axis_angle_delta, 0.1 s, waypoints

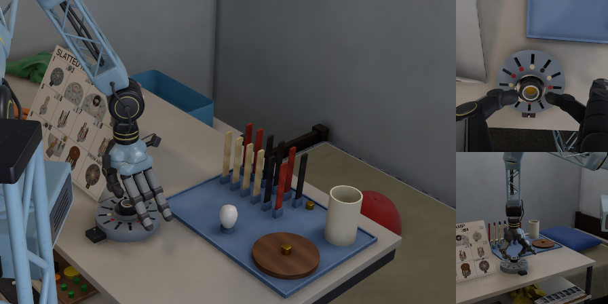R 615 -127 66, -1 0 -100, -69 -72 1, 48, tips 0 -37 158, 30 118 163, 0 35 160, -30 121 160. Base. Camera -799 -397 1053, 86 2 -51, 5 -100 5

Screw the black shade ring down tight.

position: 0.1 0.0 0.0; rotation: 0.01 0.00 1.00 32.4; thumb: 0.0 0.0 0.0; index: 0.0 0.3 -0.3; middle: 0.0 0.0 0.0; ring: 0.0 0.4 -0.4
base: 0.1 0.0 0.0
